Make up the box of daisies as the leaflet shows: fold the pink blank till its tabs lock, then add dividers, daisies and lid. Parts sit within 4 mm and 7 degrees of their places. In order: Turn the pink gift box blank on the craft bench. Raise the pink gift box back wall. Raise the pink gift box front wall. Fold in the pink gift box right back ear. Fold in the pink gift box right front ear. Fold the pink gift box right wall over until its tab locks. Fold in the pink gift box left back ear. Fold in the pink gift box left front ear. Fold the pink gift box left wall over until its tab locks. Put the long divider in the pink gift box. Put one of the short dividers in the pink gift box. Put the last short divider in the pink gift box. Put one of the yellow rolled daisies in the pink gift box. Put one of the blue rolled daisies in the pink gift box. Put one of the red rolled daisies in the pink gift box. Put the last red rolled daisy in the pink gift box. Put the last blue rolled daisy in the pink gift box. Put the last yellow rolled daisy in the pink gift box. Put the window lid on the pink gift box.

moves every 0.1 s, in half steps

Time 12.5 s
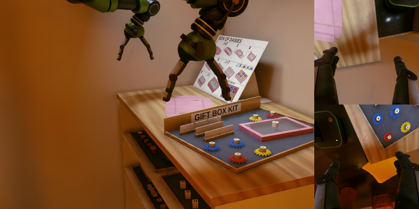C516 R523550449500600500600500503126t500425646i512574647m488574647e460465435 L473551629500600500400500497126t500575645i512426647m488426647e427479571

R497498497 L497498497
hold
hold
hold
R494496498
hold
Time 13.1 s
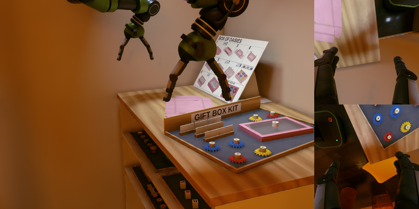C516 R523550449500600500600500503126t500425646i512574647m488574647e460464435 L473551629500600500400500497126t500575645i512426647m488426647e427479571

hold
hold
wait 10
R497498497 L504498498503500497500
R504500498501502496500 L536504507516496484500
R511502499501506490500 L569510511532488472500
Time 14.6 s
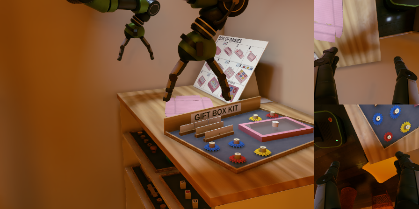C516 R523550449500600500600500503126t500425646i512574647m488574647e460464435 L474551629502600502400502496126t500575645i512426647m488426647e427479571

R516506500500508487500 L590512492541470467500
R518506500500510484500 L596508466541452467500
R518506500500510484500 L595504449539440463500
R518506500502510486500 L594500444536436457500
R513506500499512489500 L591498441531434453500
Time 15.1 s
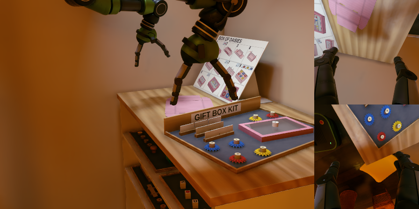C516 R527552450509600500600491497126t500425646i512574647m488574647e458466434 L493553625519593532408528472126t500575645i512426647m488426647e429482563

R506504500499516492500 L585496436527432452500
R498504499498518493500 L576494431521430453500
R495502496498520496500 L567494423516428453500
R494502495498520496500 L556494414509428452500
R492502494498522496500 L547494406502426454500
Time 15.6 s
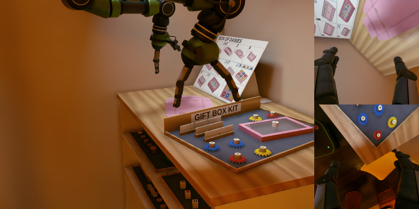C516 R528553450513599497598486486126t500425646i512574647m488574647e457469434 L509552613524579557444559442126t500575645i512426647m488426647e428485553

R491502495498522496500 L535498399495426456500
R491500495498522496500 L529500391491424458500
R490500497498522499500 L520506383482424462500
R490502497498520499500 L513508375478424464500
R490500497498520499500 L507512367472426468500
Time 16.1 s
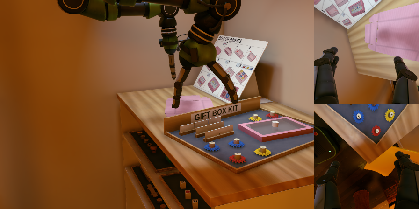C516 R527554449514599494595484471126t500425646i512574647m488574647e453472433 L516552592514577562497563423126t500575645i512426647m488426647e426488545

R490500497500522497500 L502514361466426472500
R490500497498522496500 L497514357462428476500
R491500498498522496500 L494512354460430479500
R493500499498520496500 L493510353457434482500
R493500499500520497500 L491508352455438485500
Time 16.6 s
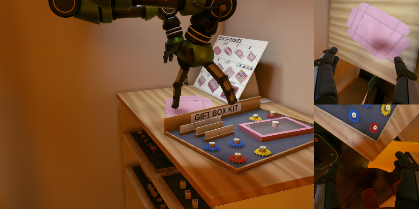C516 R526554449515598490589482458126t500425646i512574647m488574647e450475432 L516555564501589546545541421126t500575645i512426647m488426647e422491538

R493500499501522496500 L489508352454440490500
R493498499501522496500 L487502353453444494500
R494500500501522496500 L486500355450446497500
R494500500501520496500 L485494362452450499500
R496498499501514496500 L488494399464464499500
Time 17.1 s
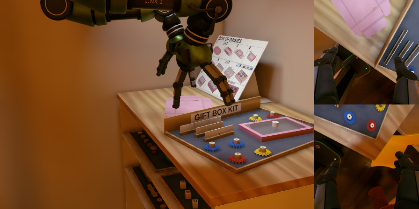C516 R525554449516598488581480446126t500425646i512574647m488574647e447478432 L514557534494599515575514436126t500575645i512426647m488426647e418493534

R496498499 L492496441
hold
hold
hold
hold
hold
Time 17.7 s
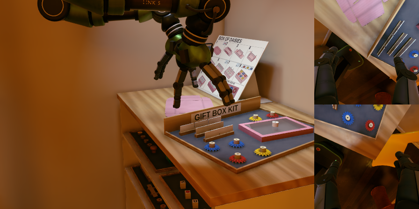C516 R525554449517598488579479443126t500425646i512574647m488574647e445479431 L514556527493600505581509442126t500575645i512426647m488426647e417493533

hold
R496498499 L496498499
R496496499 L496496499
hold
hold
L497498500
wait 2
B500503502
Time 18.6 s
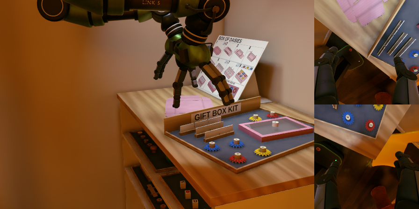C516 R525554449517598488579479443126t500425646i512574647m488574647e445479431 L514556527493600505581509442126t500575645i512426647m488426647e416493533

B501511506
B503522512
B504533519
B505544525
B505552530
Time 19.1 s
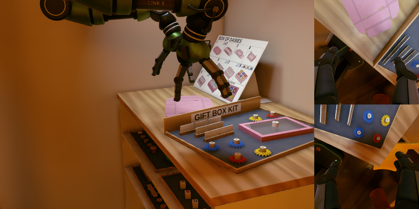C516 R527554470518598490582480447126t500425646i512574647m488574647e449479449 L512556547493600505584509446126t500575645i512426647m488426647e414493549

B506558533
B506561535
B506562535
B505560535
B505557533
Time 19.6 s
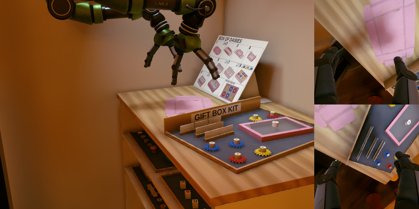C516 R528554523519598491588479458126t500425646i512574647m488574647e452479492 L502556598492600504590509457126t500575645i512426647m488426647e405493586

B505551530
B504543525
B503533519
B503522513
B502510506
